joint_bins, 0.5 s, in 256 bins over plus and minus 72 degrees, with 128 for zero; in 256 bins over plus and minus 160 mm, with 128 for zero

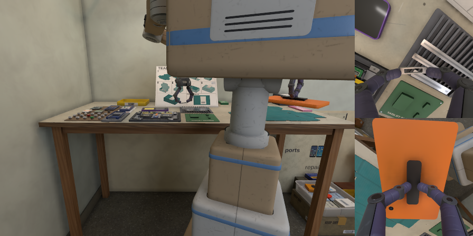R joints 112 19 -116 117 -64 9 36, 333 -165 939, 0 0 -100, -87 50 0, 10, tips 0 -13 144, 0 14 145. L joints 89 43 -107 82 -72 1 -82, 427 363 850, 1 0 -100, 85 -52 0, 41, tips 0 29 130, 0 -29 131. Torso joints 521. Base. Camera -552 -9 1029, 89 38 -25, 39 -92 1

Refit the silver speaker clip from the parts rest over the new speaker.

128 128 128 128 128 128 128 0 128 128 128 128 128 128 126 143 130 160 126 117 180 53 128 128 128 128 128 128 129 128 128 128
